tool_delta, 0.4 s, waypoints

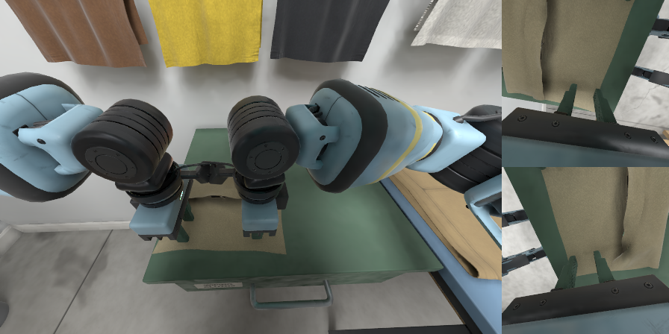R 11 316 156, 0 100 1, -3 -1 100, 32. L -130 318 151, 0 100 1, 2 1 -100, 32. Base. Head 0 45. Camera 1153, 0 71 71, 100 0 0

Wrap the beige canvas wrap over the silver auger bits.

R500479512500500500500 L499519512500501500500 E500499
